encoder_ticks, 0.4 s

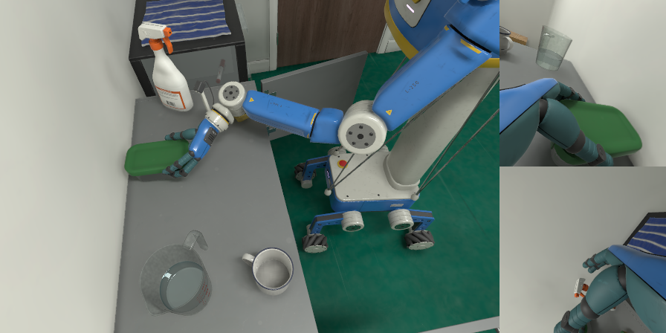R joints 15 34 14 141 -126 72 -70, 505 -172 1222, 41 91 -3, 87 -40 -30, 96, tips 15 -12 123, 21 106 124, 4 106 125. L joints 27 10 -24 71 -49 -73 161, 714 238 860, 92 9 -39, 11 -99 5, 88, tips 18 11 123, 22 -95 126, 3 -88 125. Torso joints 640. Base. Camera 474 680 1452, 5 -56 -83, -100 1 -6
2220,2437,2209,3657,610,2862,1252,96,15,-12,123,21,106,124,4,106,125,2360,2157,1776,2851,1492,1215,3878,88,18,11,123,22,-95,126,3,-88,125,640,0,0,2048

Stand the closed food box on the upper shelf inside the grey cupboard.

2222,2436,2206,3655,608,2862,1251,96,15,-12,123,21,106,124,4,106,125,2363,2157,1776,2841,1491,1217,3880,71,12,-19,128,21,-86,128,4,-73,123,640,0,0,2048
